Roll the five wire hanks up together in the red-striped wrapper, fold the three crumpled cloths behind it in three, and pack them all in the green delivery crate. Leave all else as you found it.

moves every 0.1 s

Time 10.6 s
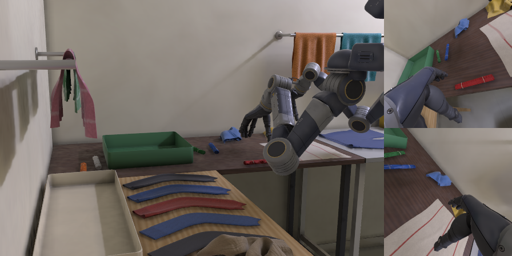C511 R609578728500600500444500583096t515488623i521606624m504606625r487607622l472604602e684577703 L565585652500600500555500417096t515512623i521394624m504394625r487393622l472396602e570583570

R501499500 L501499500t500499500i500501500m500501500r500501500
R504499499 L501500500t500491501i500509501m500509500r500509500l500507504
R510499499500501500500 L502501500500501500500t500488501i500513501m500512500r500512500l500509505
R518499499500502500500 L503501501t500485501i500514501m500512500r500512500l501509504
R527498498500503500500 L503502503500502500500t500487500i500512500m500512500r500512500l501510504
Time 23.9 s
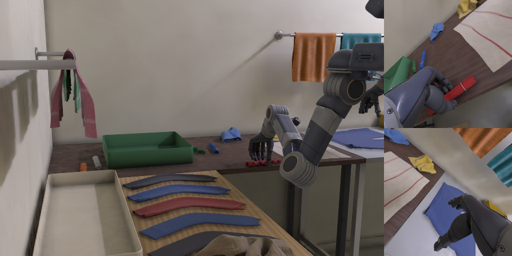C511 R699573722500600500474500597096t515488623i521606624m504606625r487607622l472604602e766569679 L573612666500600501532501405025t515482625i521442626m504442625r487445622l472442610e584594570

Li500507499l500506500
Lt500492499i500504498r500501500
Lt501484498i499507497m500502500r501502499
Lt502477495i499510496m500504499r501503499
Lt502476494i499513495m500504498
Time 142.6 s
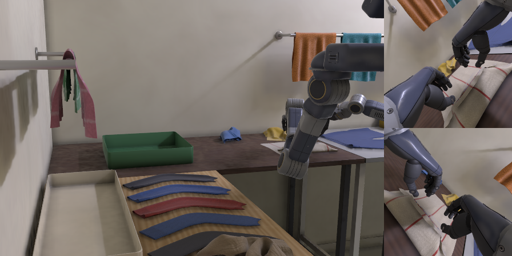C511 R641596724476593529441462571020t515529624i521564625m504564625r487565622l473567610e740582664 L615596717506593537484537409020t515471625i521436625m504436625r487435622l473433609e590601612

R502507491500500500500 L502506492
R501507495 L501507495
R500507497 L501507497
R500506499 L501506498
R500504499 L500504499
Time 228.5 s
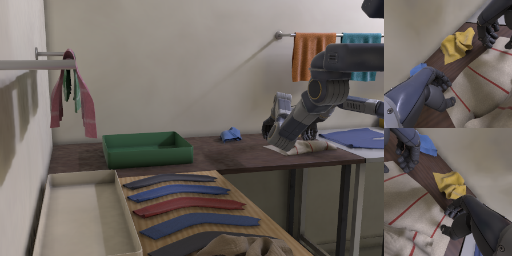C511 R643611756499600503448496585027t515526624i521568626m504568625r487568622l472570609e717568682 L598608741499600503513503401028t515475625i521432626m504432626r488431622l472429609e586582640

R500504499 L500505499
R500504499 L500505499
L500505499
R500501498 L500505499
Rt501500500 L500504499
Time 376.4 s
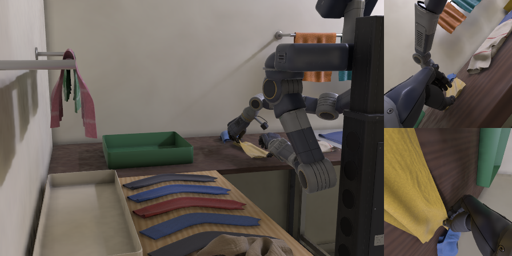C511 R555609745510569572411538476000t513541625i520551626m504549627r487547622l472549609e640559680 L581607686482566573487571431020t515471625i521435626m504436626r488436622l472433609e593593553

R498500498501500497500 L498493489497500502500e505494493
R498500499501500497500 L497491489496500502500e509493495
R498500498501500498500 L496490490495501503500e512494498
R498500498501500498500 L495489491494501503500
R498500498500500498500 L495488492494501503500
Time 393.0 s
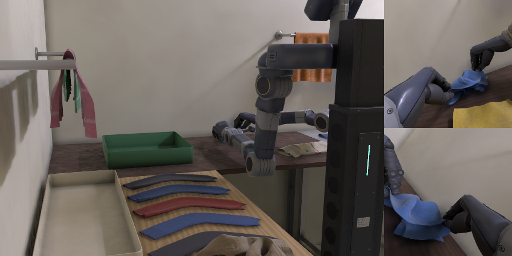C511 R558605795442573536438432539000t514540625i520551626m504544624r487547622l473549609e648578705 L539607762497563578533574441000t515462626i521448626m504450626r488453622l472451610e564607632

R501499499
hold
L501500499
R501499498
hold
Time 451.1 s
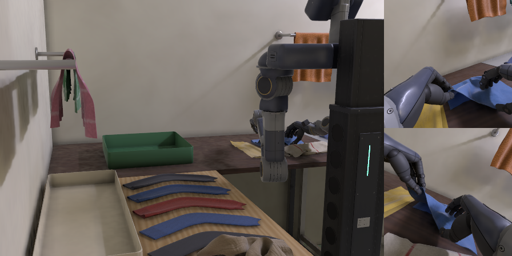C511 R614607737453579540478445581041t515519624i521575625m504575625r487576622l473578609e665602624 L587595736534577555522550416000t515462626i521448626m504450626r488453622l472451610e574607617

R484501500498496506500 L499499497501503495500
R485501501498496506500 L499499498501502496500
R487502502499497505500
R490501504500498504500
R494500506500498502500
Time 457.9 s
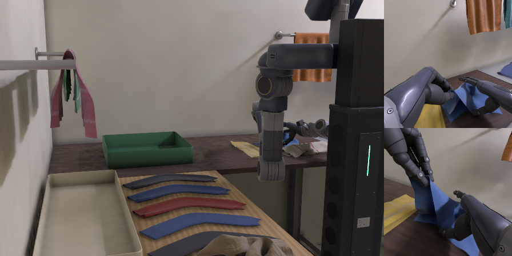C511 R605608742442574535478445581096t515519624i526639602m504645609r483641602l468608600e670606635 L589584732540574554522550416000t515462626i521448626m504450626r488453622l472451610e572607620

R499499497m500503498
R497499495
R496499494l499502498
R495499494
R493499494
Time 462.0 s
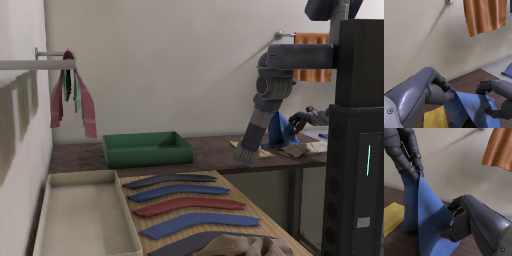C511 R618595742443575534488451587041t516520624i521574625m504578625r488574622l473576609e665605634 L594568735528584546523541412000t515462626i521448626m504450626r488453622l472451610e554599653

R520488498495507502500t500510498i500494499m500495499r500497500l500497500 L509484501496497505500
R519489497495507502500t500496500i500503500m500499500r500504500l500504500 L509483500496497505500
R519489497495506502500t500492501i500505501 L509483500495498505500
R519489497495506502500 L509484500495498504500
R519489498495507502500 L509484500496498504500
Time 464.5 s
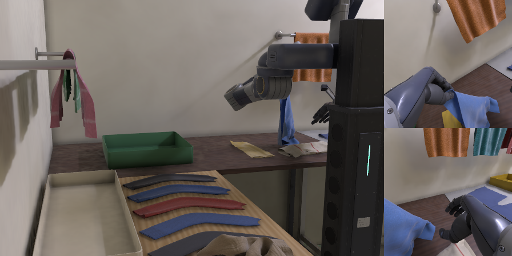C511 R643583738446573542542479588045t515517624i521577625m504577625r488577622l473579609e659604634 L605545734501595532524531408000t515462626i521448626m504450626r488453622l472451610e549551693

hold
hold
hold
hold
hold
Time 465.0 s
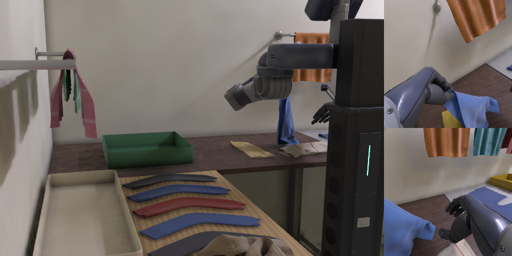C511 R643583738446573542542479588045t515517624i521577625m504577625r488577622l473579609e659604634 L605545734501595532524531408000t515462626i521448626m504450626r488453622l472451610e549551693

hold
hold
hold
hold
hold
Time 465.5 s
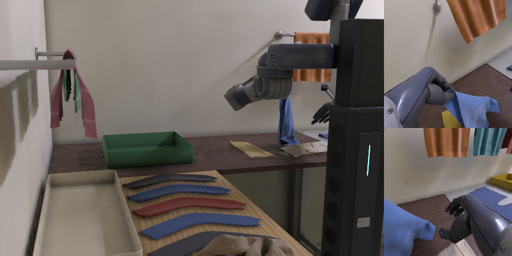C511 R643583738446573542542479588045t515517624i521577625m504577625r488577622l473579609e659604634 L605545734501595532524531408000t515462626i521448626m504450626r488453622l472451610e549551693

hold
hold
hold
hold
hold
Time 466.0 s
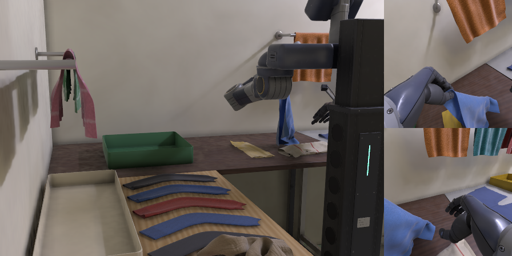C511 R643583738446573542542479588045t515517624i521577625m504577625r488577622l473579609e659604634 L605545734501595532524531408000t515462626i521448626m504450626r488453622l472451610e549551693

Re509502501
Re515503503
Re515504503
R500500499e513503503
Re511502502
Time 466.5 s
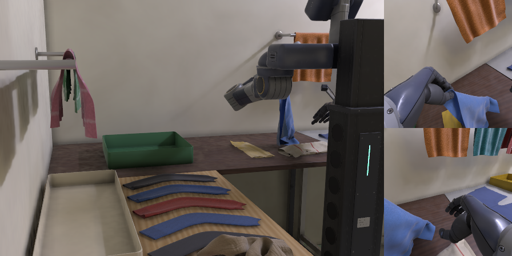C511 R643583738446573542542479588045t515517624i521577625m504577625r488578622l473579609e665605635 L605545735501595532524531408000t515462626i521448626m504450626r488453622l472451610e549551693

R499499498500501500500 L501499501
R498499496500502501500e503500497 L502499503
R497499494500503503500 L503498506
R496498493500504503500 L504497510
R495497491500506504500 L505496513
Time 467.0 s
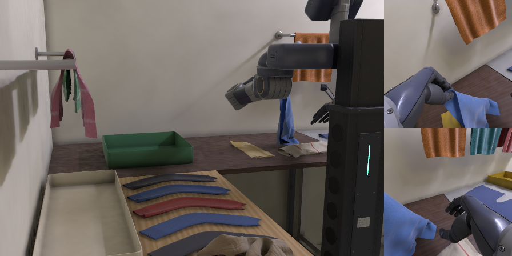C511 R642583736446571545546481586045t515517624i521577625m504577625r488578622l473579609e666605632 L606545738501595532524531408000t515462626i521448626m504450626r488453622l472451610e550551693

R494497490501508505500 L505496515
R492497489501509506500 L505496515
R491497488500509506500 L506496515
R491497489500509506500e499494487 L506496515
R491498491500510506500e504497492 L506496516
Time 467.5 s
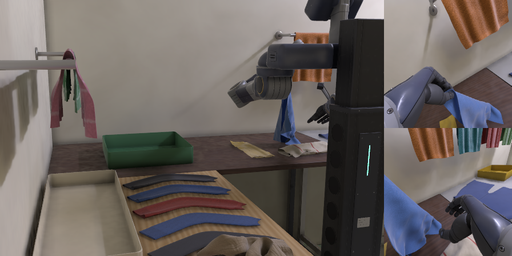C511 R639581731447566553560486579045t515517624i521577625m504577625r488578622l473579609e662600621 L609543746501595532524531408000t515462626i521448626m504450626r488453622l472451610e553548695

R490498492501510506500e503498495 L506497516
R490498493501510505500e502500499 L505497515
R489498494501510505500e499501502 L505496515
R488498495501510505500e495501504 L506496515
R488498496501511505500e495502508 L506496515
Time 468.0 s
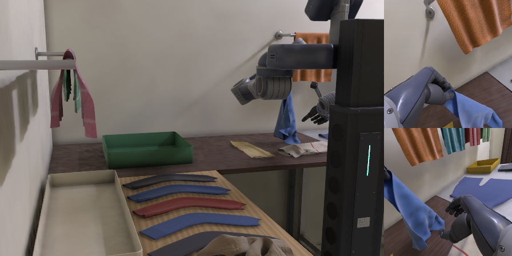C511 R633580728451560564575492565045t515517624i521577625m504577625r488578622l473579609e662600620 L612541755501595532524531408000t515462626i521448626m504450626r488453622l472451610e556545696

R489497496501511505500e494502509 L506496515
R489497496501510505500e492502508 L506497515
R490498495501509504500e488500504 L506497515
R491499496501507504500e488498502 L504496513
R493499497500506503500e490499502 L504496510500500500500
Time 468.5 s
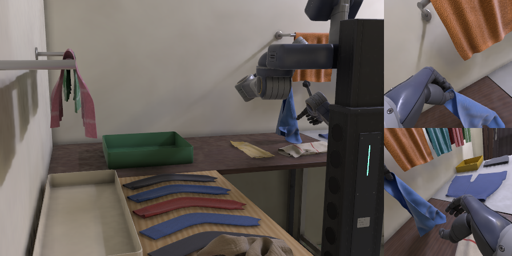C511 R627578727460554574587498549045t515517624i521577625m504577625r488578622l473579609e657600623 L615540764501595532524531408000t515462626i521448626m504450626r488453622l472451610e561542697

R495499498500504502500e494500505 L503498507
R497499498501502501500e498501505 L502499504
Re500501503 L501499501
R500499499
hold
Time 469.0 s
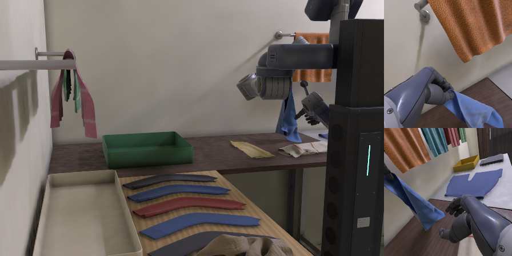C511 R625578726462553576589499545045t515517624i521577625m504577625r488578622l473579609e656601625 L616539767501595532524531408000t515462626i521448626m504450626r488453622l472451610e562541698

L500499499
hold
hold
hold
hold
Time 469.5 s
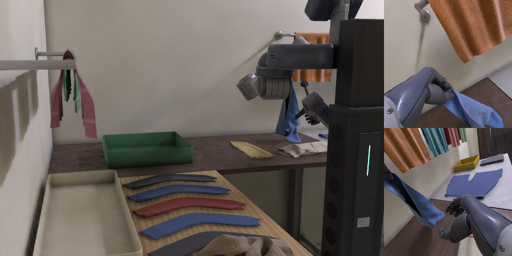C511 R626578726462553576589499545045t515517624i521577625m504577625r488578622l473579609e656601625 L616539767501595532524531408000t515462626i521448626m504450626r488453622l472451610e562541698

hold
hold
hold
hold
hold
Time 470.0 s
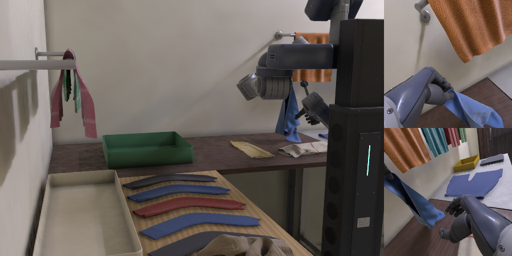C511 R626578726462553576589499545045t515517624i521577625m504577625r488578622l473579609e656601625 L616539767501595532524531408000t515462626i521448626m504450626r488453622l472451610e562541698

hold
hold
hold
hold
hold
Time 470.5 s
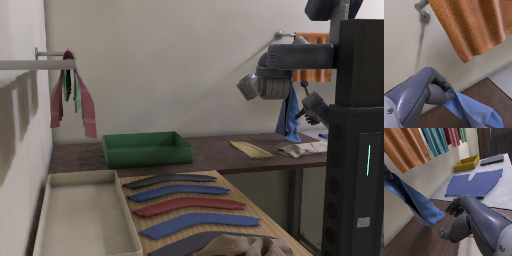C511 R626578726462553576589499545045t515517624i521577625m504577625r488578622l473579609e656601625 L616539767501595532524531408000t515462626i521448626m504450626r488453622l472451610e562541698

hold
hold
hold
hold
hold
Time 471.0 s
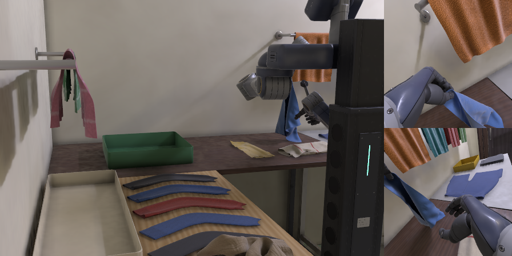C511 R626578726462553576589499545045t515517624i521577625m504577625r488578622l473579609e656601625 L616539767501595532524531408000t515462626i521448626m504450626r488453622l472451610e562541698

hold
hold
hold
hold
hold
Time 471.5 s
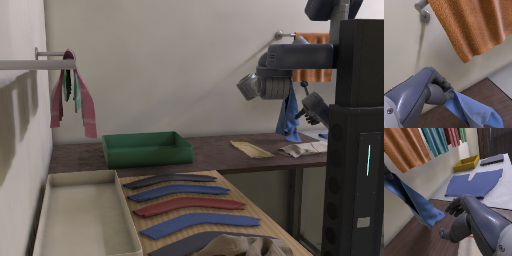C511 R626578726462553576589499545045t515517624i521577625m504577625r488578622l473579609e656601625 L616539767501595532524531408000t515462626i521448626m504450626r488453622l472451610e562541698

hold
hold
hold
hold
hold
hold
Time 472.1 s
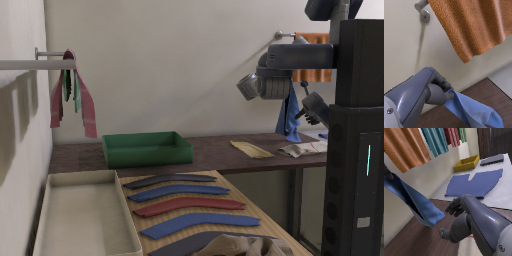C511 R626578726462553576589499545045t515517624i521577625m504577625r488578622l473579609e656601625 L616539767501595532524531408000t515462626i521448626m504450626r488453622l472451610e562541698

hold
hold
hold
hold
hold
R502500500500499501500t500505500i500495500m500496500r500495500l500496500
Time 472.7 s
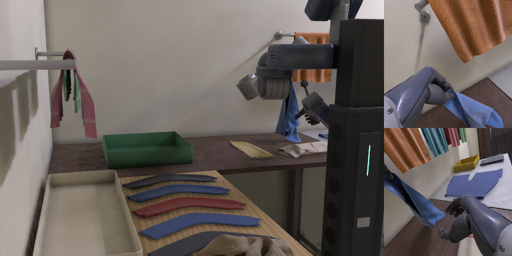C511 R626578726462553576589500546045t515517624i521576625m504577625r488577622l473579609e656601625 L616539767501595532524531408000t515462626i521448626m504450626r488453622l472451610e562541698

R503500501500496501500
R505501503500493500500t500505500i500495500m500496500r500495500
R508501506501490501500t500501500i500499500m499500500r500497500l500497500
R510501508501487501500t500507499i500496499m500499500e527506508
R511500509501485501500t500501500i500499500m500500501
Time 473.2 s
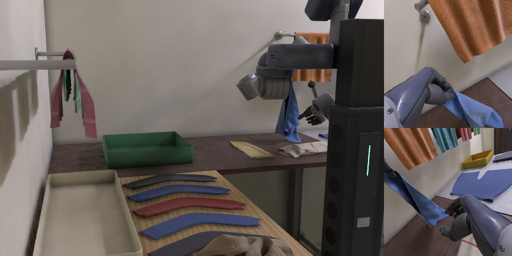C511 R629579730448552568579501561032t515525624i521570625m504573625r488571622l473574609e666604629 L616539767501595532524531408000t515462626i521448626m504450626r488453622l472451610e562541698

R512500508501485501500t500507499i500496499m500498500
R512501508501485501500t499500500i500500501m500499500
R512501509501485502500t500498501i500501501m500498500
R512501510501485502500
R512501510502485501500i500501500
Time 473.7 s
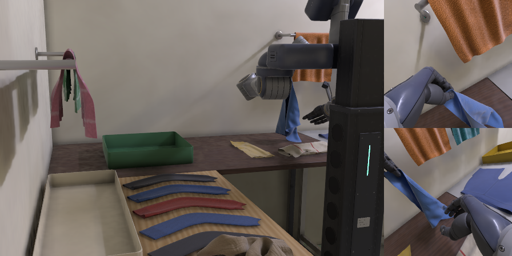C511 R634579735429549551558501581032t515524625i521570626m504570625r488571622l473573609e668603625 L616539767501595532524531408000t515462626i521448626m504450626r488453622l472451610e562541698

R512501510502485501500
R511501510501484502500
R509500510501484502500
R506500510501484502500
R504501511501484502500
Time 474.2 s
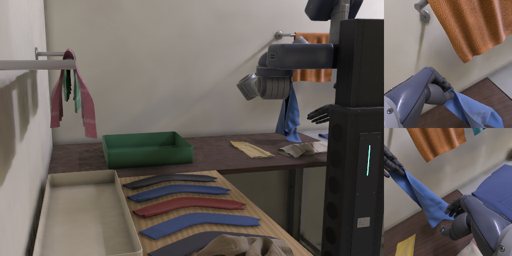C511 R639580740416545529532500595032t515523625i521570626m504570625r488571622l473573609e670606637 L616539767501595532524531408000t515462626i521448626m504450626r488453622l472451610e562541698

R503501512500484502500
R501501512500485502500
R500501512500485502500
R499501512500484502500
R499501513500484502500
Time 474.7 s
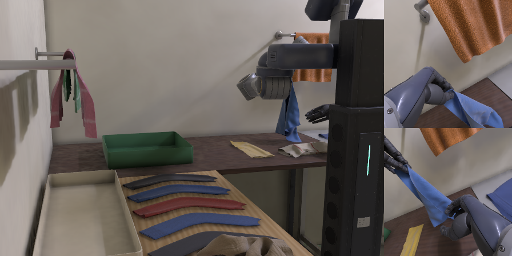C511 R639581746409542502503501600032t515523625i521570626m504570625r488571622l473573609e677607655 L616539767501595532524531408000t515462626i521448626m504450626r488453622l472451610e562541698

R499501513500485502500
R499501513500485502500
R498502513500485501500
R498502513501485501500
R498501512500486502500
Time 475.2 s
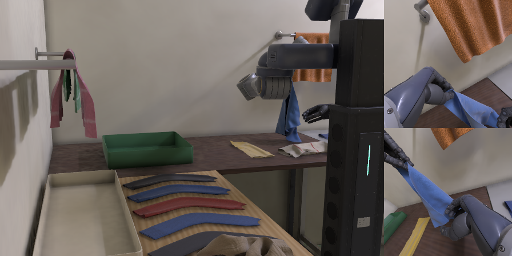C511 R639582753411539476474500597032t515523625i521570626m504570625r488571622l473573609e686604672 L616539767501595532524531408000t515462626i521448626m504450626r488453622l472451610e562541698

R496501509500488502500
R494502505500491501500
R492503501500494500500
R490504498500496500500
R489504496
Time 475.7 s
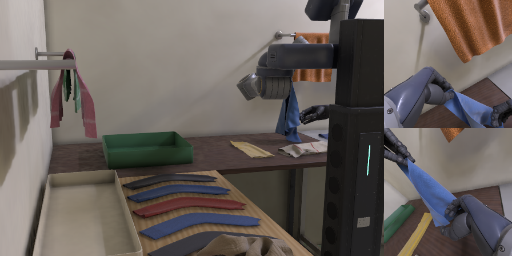C511 R636583755415537464461500592032t515523625i521570626m504570625r488571622l473573609e688600680 L616539767501595532524531408000t515462626i521448626m504450626r488453622l472451610e562541698

R489504495
R488504494
R488504494
R489504494
R491503495
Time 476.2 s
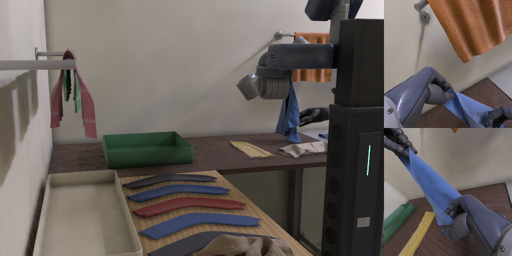C511 R630586752415537464461500592032t515523625i521570626m504570625r488571622l473573609e685602677 L616539767501595532524531408000t515462626i521448626m504450626r488453622l472451610e562541698

R493502497
R496501498
R498500498
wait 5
R499499499
hold
hold
hold
Rt500506500i500494500m500495500r500495500l499496500
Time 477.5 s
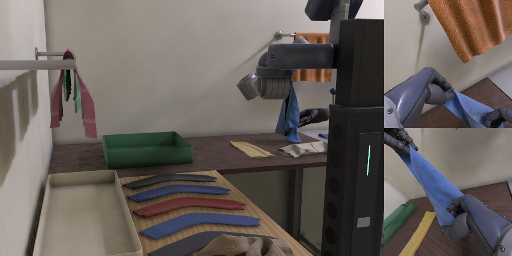C511 R628587752415537464461500592032t515523625i521570626m504570625r488571622l473573609e685602676 L616539767501595532524531408000t515462626i521448626m504450626r488453622l472451610e562541698

hold
Rt500506500i500493500m500495500r500494500l500496500
Rt500505500i500493500m500495500r500494500l500495500
Rt500505500i500493500m500495500r500494500l500495500
Rt500505500i500493500m500495500r500494500l500494500
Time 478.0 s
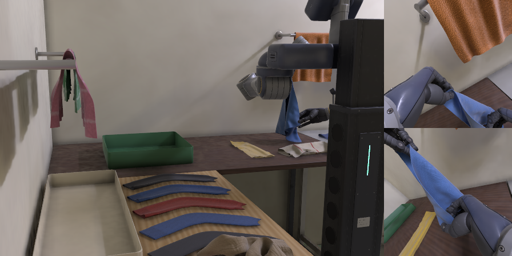C511 R628587752415537464461500592014t515532625i521560626m504562626r488562622l472566610e685602676 L616539767501595532524531408000t515462626i521448626m504450626r488453622l472451610e562541698

Rt500505500i500493500m500495500r500494500l500494500
Rt499506500i500493500m500495500r500494500l500494500
Rt499506500i500493499m500494500r500494500l500494500
Rt500506499i500493498m500494499r500494500l500494500
Rt500508499m500494499r500494500l500494500
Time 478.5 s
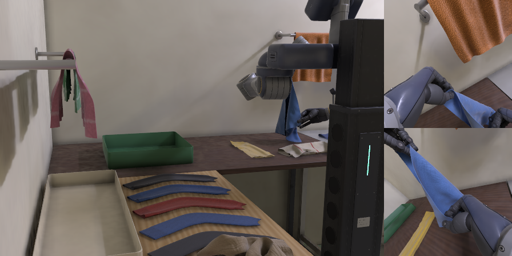C511 R628587752415537464461500592000t515538625i521552626m504554626r487552622l472557610e685602676 L616539767501595532524531408000t515462626i521448626m504450626r488453622l472451610e562541698

R499499498t500506499m500494499r500495499l500494500
Rt500503499i499497499m500494500l500494500
R499500499t500506498m500499499
R499500499t501513496i499493498m500498498r500499500
Rt502520493i499490496m500496497
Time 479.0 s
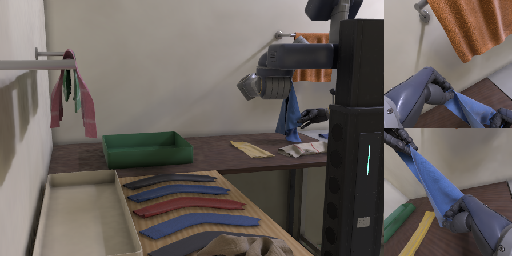C511 R628587752415537464461500592000t514538626i521552626m504551626r487547621l472549610e685603676 L616539767501595532524531408000t515462626i521448626m504450626r488453622l472451610e562541698

Rt502523491i499488495
R499499499
hold
hold
hold
R499499498
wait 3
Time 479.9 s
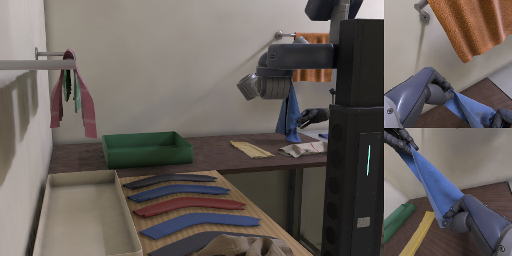C511 R627587751415537464461500592000t515538625i521550625m503551626r487547621l472549610e685603676 L616539767501595532524531408000t515462626i521448626m504450626r488453622l472451610e562541698

R502494503502501497500 L493499498
R504489507504501495500 L486499497500500499500
R505487508504501494500 L483499497500501498500
R505487507504501493500 L484499497
R505486507504501493500 L484499497500500499500
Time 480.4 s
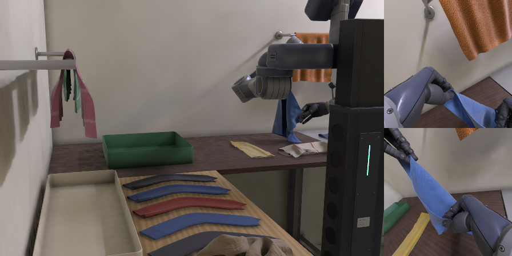C511 R630582755418548468463498593000t515538625i521550625m503551626r487547621l472549610e687600681 L609539766503595532524530408000t515462626i521448626m504450626r488453622l472451610e557543697

R505487507504501494500 L484499497500500499500e485503496
R505487507505501494500 L484499498500500498500e485502496
R504487507504501494500 L484499498
R504487507504501494500 L485500497500501499500
R504487508504501493500 L485500497500501498500
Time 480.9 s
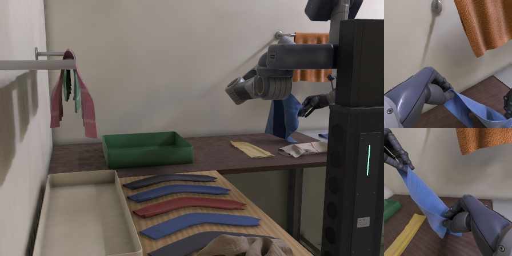C511 R633575760424559474464495593000t515538625i521550625m503551626r487547621l472549610e690596688 L601539766505595532524530408000t515462626i521448626m504450626r488453622l472451610e550545694

R503485508505502492500e509487515 L485500498
R501484508506502491500 L486500499499500498500
R500483509506503491500 L487500499499500498500
R499483509506503490500 L488500499500501498500
R499483509506502490500 L487501499500501498500
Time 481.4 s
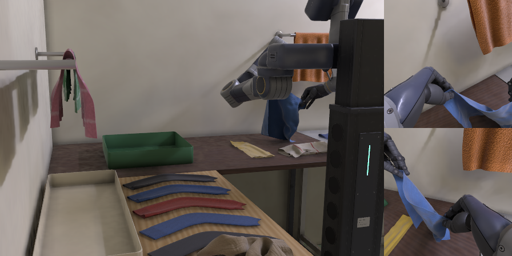C511 R634568766433573483467492594000t515538625i521550625m503551626r487547621l472549610e693589697 L595539765509595531524528407000t515462626i521448626m504450626r488453622l472451610e545548692

R500483508506502490500 L487501499499500498500
R500483509506503491500 L487500499499500498500
R500483509506503491500 L488500499500501498500
R499483508506502490500 L488501499500501498500
R499483508506502490500 L487501500
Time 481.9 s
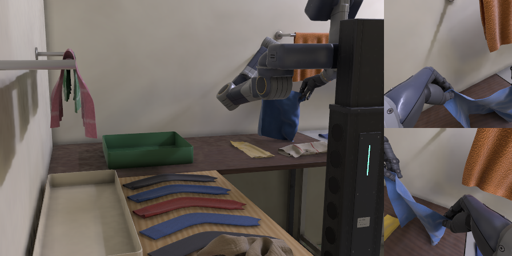C511 R634559772449586495469487594000t514538625i521550625m503551626r487547621l472549610e695580706 L588540766513595530524526407000t515462626i521448626m504450626r488453622l472451610e541550690

R498484507505503491500 L490500500500500498500
R497484505504503491500 L493500500499500498500
R497484504505503491500 L495501499
R497484505505504491500 L495501500500500499500
R497484505505504491500 L495500500500501498500
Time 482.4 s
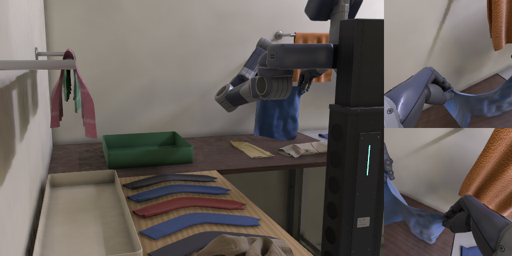C511 R634551776464593506473483595000t514539625i521550625m503551626r487547621l472549610e694570713 L584541766516594529525525406000t515462626i521448626m504449626r488453622l472451610e539552688

R496484504505503491500 L494500500499501498500
R496484504504503491500 L494501500499500498500
R497484505504503491500 L494501500
R497484505505503491500 L495500500500500499500
R497485504505503491500e498481508 L495500500500501498500
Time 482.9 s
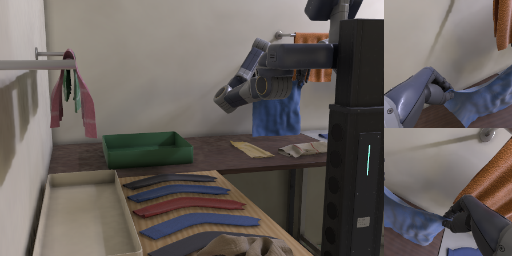C511 R633544779480597515475480595000t514539625i521550625m503551626r487547621l472549610e692559719 L582541767518594528525523406000t515462626i521448626m504449626r488453622l472451610e537553687

R498491502 L497500499
L499499498500500500500
hold
R500499498
L500500499
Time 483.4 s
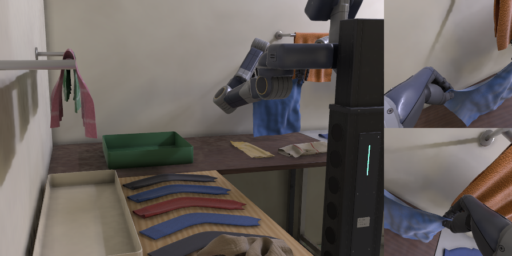C511 R632541780484597517475479595000t514539625i521550625m503551626r487547621l472549610e692556720 L581541767519594528525523406000t515462626i521448626m504449626r488453622l472451610e537553687

hold
hold
hold
hold
hold
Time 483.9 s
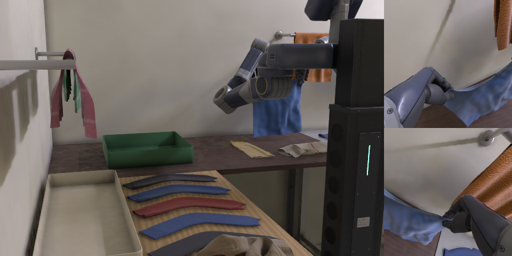C511 R632541780484597517475479595000t514539625i521550625m503551626r487547621l472549610e692556720 L581542767519594528525523406000t515462626i521448626m504449626r488453622l472451610e537553687

hold
hold
hold
hold
R500501499 L500501498
R501504498 L500503498
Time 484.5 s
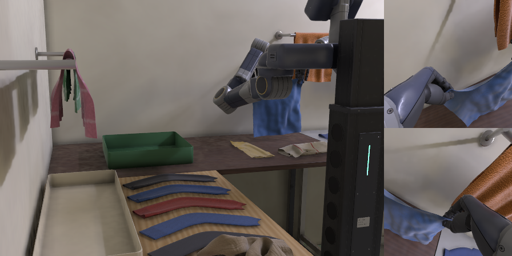C511 R632542780484597517475479595000t514539625i521550625m503551626r487547621l472549610e692556720 L581542767519594528525523406000t515462626i521448626m504449626r488453622l472451610e537554687

R502507497501500500500 L500507497e497504497
R503509497502500501500 L501509496501500500500e495506495
R503512496 L501511494e496510494
R504513494502500501500 L501511492501500500500
R504511491502500501500 L502510490502500500500
